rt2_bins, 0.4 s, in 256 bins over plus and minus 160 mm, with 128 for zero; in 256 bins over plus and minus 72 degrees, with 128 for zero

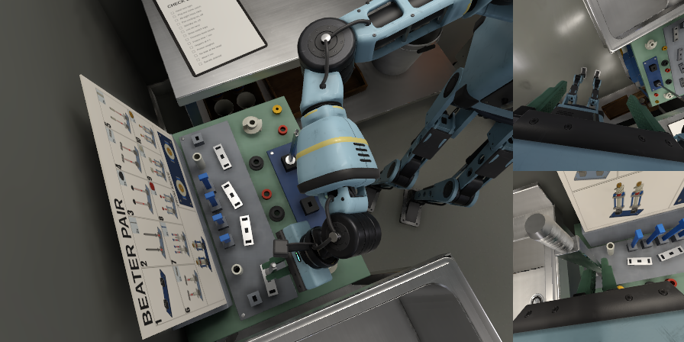R 587 -472 955, 41 -47 -78, -76 -65 -1, 12. L 360 -61 1255, 0 0 -100, 0 -100 0, 110. Base. Camera 623 -480 1629, -31 -13 -94, -34 94 -1

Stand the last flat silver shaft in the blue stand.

0 57 143 117 128 128 128 255 128 128 128 128 128 128 0 128 128 128
